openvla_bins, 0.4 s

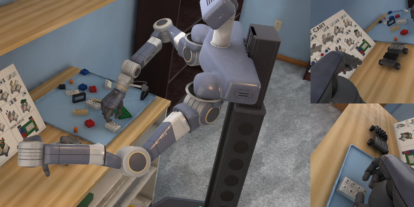R -184 74 1821, -13 85 51, -56 36 -74, 13, tips 17 27 107, 18 66 107, 6 43 74, -10 40 66, -22 39 59. L -371 181 1379, 2 62 78, 42 71 -57, 96, tips 15 12 123, 21 -106 124, 4 -106 125, -13 -107 122, -28 -104 102. Base. Camera 1098, 11 -84 -53

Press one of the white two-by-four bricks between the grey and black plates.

128 133 130 128 128 128 36 128 128 128 128 128 128 128 128 128 128 128 128 128 128 128 128 128 128 128 128 128 255 128 128 128 128 128 128 128 128 128 128 128 128 128 128 128 128 128 128
